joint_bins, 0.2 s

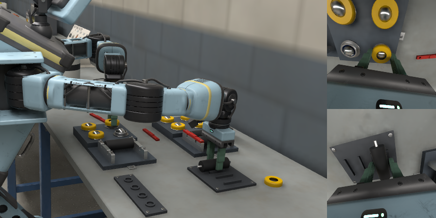R joints 121 39 -99 70 94 -84 22, 622 -311 31, -1 0 -100, -15 99 0, 42. L joints 123 28 -94 124 92 -86 96, 378 73 57, -1 -1 -100, -1 100 -1, 52. Torso joints 375. Base. Camera 53 -1455 564, 31 91 -28, 95 -31 6

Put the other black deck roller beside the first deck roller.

128 128 128 128 128 128 129 22 128 128 124 128 126 132 128 97 128 128 128 128
